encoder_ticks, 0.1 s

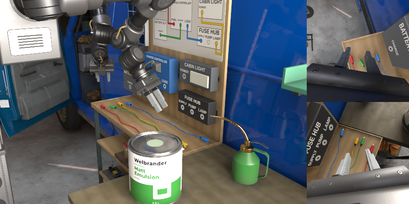R joints 96 1 -138 115 -79 -18 86, 460 -243 985, 29 -49 -82, -87 -50 0, 40. L joints 97 0 -140 114 -77 -17 85, 461 243 986, 28 50 -82, 87 -50 -1, 40. Torso joints 888. Base. Camera -183 -1150 1387, 53 79 -33, 83 -56 -1
3141,2056,479,3351,1153,1842,3021,40,3152,2044,459,3349,1177,1855,3016,40,888,0,0,2048

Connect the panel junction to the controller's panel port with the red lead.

3142,2050,481,3350,1150,1848,3025,40,3152,2049,457,3354,1178,1849,3019,40,888,5,0,2022
